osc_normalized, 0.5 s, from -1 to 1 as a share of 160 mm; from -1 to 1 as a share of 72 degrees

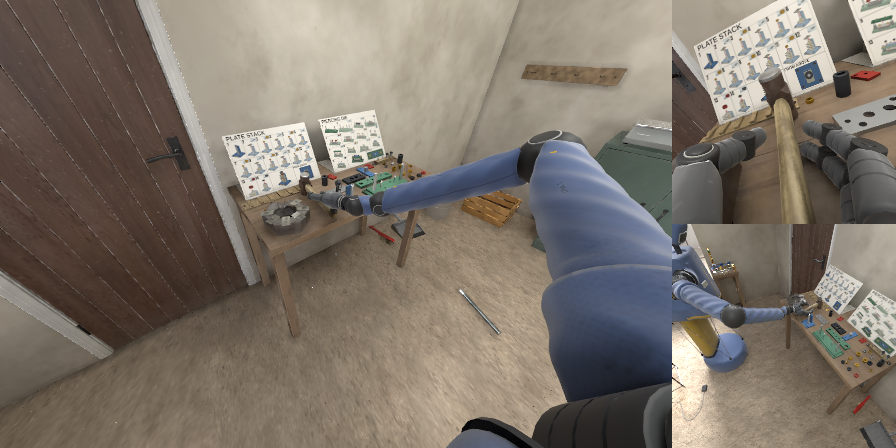R 1013 -151 850, 86 43 -28, 29 -86 -43, 45, tips 0 -34 176, 15 34 178, -15 33 177. Base. Head -14 38. Camera 140 -26 1380, 76 -19 -62, -24 -97 0

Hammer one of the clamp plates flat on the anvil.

[0.001, 0.003, -0.056, -0.043, -0.009, 0.013, 0.37, 0.000, -0.071, 0.025, 0.000, 0.041, 0.015, 0.000, 0.031, 0.006, 0.000, 0.000, 0.000, 0.000, 0.000]
